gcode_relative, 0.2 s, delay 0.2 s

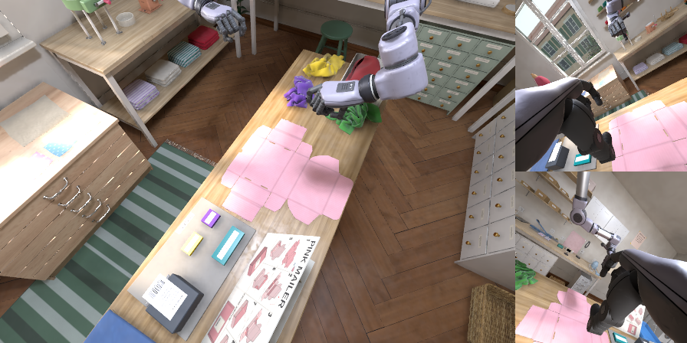R 328 -95 1189, 11 58 -81, 14 80 59, 33, tips 16 13 111, 24 79 112, 5 44 75, -11 40 66, -27 38 59. L 496 292 1169, 4 -24 -97, -17 95 -24, 33, tips 15 -13 111, 24 -79 112, 5 -44 74, -11 -41 66, -27 -38 59. Base. Camera 1001 378 1669, -42 -26 -87, -49 87 -2

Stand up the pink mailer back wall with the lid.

T1 G91 G1 X0.0 Y0.0 Z0.0 A0.0 B0.0 C0.0 S33.7
T2 G91 G1 X-0.4 Y0.0 Z-0.1 A0.0 B0.0 C0.0 S33.2
M100 (base) 23.5 -2.5 3.1
